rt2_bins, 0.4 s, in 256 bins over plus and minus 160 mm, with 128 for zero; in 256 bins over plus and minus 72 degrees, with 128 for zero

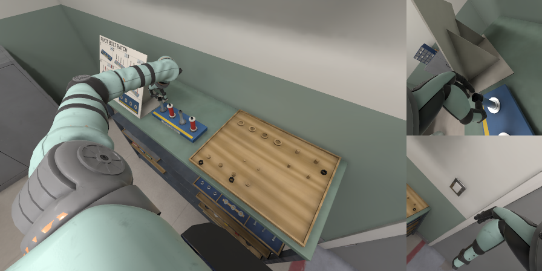R 405 -351 507, 0 0 -100, 100 0 0, 81, tips 13 -10 103, 18 89 104, 3 90 105. L 428 638 92, 0 0 -100, 31 -95 0, 13, tips 15 -21 91, 14 -57 92, 6 -36 62. Base. Head 40 47. Camera 98 52 581, 45 44 -77, 64 -76 -6

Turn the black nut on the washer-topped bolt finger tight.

0 128 128 128 128 128 128 0 128 128 128 128 128 128 128 128 128 128 128 128 128 128 128 240 128 124 128 129 134 128 128 128 128 128 128 128 128 128
